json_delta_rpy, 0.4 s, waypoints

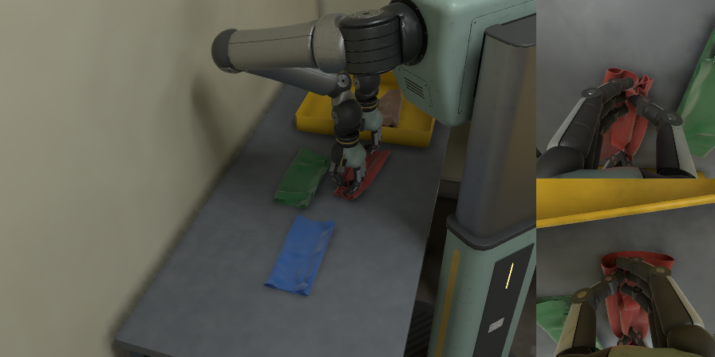R 382 5 20, -2 -1 -100, -77 -64 3, 0, tips 0 -11 144, 23 -4 143, 0 6 148, -23 -3 144. L 267 143 20, -2 -3 -100, 77 64 -3, 2, tips 0 14 145, 23 2 146, 0 -5 147, -23 0 146. Base. Camera -742 836 998, 72 -32 -61, -46 -89 -7

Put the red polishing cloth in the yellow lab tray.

{"right": {"position": {"x": -0.1, "y": -0.9, "z": -1.7}, "rotation": {"roll": -0.1, "pitch": 0.1, "yaw": 0.0}, "grip": 0.28, "thumb": {"thumb_x": 0.0, "thumb_y": -18.7, "thumb_z": 1.0}, "index": {"index_x": 0.0, "index_y": 27.8, "index_z": 4.1}, "middle": {"middle_x": 0.0, "middle_y": 21.4, "middle_z": -1.3}, "ring": {"ring_x": 0.0, "ring_y": 26.7, "ring_z": 3.2}}, "left": {"position": {"x": -1.1, "y": 1.3, "z": -3.0}, "rotation": {"roll": 0.0, "pitch": 0.3, "yaw": 0.1}, "grip": 0.00, "thumb": {"thumb_x": 0.0, "thumb_y": -15.8, "thumb_z": -6.6}, "index": {"index_x": 0.0, "index_y": 5.4, "index_z": -2.6}, "middle": {"middle_x": 0.0, "middle_y": 9.4, "middle_z": -3.9}, "ring": {"ring_x": 0.0, "ring_y": 7.0, "ring_z": -3.4}}, "base": {"forward": 0.3, "left": -0.2, "turn_left": 0.0}}
